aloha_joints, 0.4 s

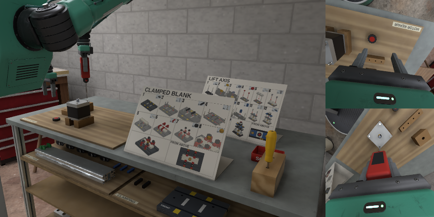R joints 115 6 -119 91 -63 66 -63, 556 48 313, -1 0 -100, 70 71 -1, 42. L joints 87 55 -106 112 -100 74 -131, 521 279 167, 1 0 -100, 17 99 1, 65. Torso joints 806. Base. Camera -552 -855 490, 89 37 -28, 39 -92 0
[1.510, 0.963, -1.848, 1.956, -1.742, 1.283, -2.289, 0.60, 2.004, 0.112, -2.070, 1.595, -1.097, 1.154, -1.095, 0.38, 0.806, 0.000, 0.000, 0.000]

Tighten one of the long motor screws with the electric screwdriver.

[1.382, 0.848, -1.911, 1.873, -1.864, 1.158, -2.212, 0.58, 1.979, 0.105, -2.088, 1.598, -1.120, 1.126, -1.085, 0.26, 0.807, 0.000, 0.000, 0.000]
